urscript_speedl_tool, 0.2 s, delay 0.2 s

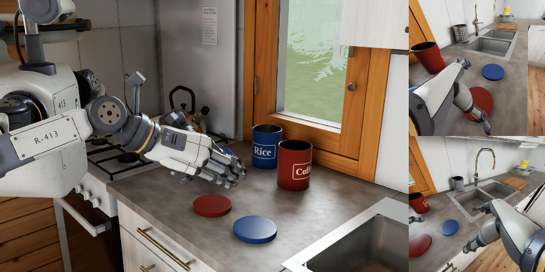R -7 297 679, 27 80 54, 95 -13 -28, 96, tips 15 -12 123, 21 103 125, 4 106 126, -12 107 122, -28 104 103. L 15 457 955, 6 81 -58, -99 13 7, 96, tips 15 35 107, 21 -128 108, 4 -129 110, -13 -129 106, -30 -124 85. Camera 534, -1 32 95, 100 2 0

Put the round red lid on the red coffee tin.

speedl(in_tool([0.000, 0.000, 0.000, 0.00, 0.00, 0.00]), a=5) # right
rq_move(0) # right
set_thumb([0.000, 0.000, 0.000]) # right
set_index([0.000, 0.000, 0.000]) # right
set_middle([0.000, 0.000, 0.000]) # right
set_ring([0.000, 0.000, 0.000]) # right
set_little([0.000, 0.000, 0.000]) # right
speedl(in_tool([-0.050, 0.017, 0.087, 0.00, 0.00, 0.00]), a=5) # left
rq_move(0) # left
set_thumb([0.000, -0.001, 0.008]) # left
set_index([0.000, 0.025, 0.021]) # left
set_middle([0.000, 0.030, 0.025]) # left
set_ring([0.000, 0.014, 0.015]) # left
set_little([0.004, 0.020, 0.020]) # left
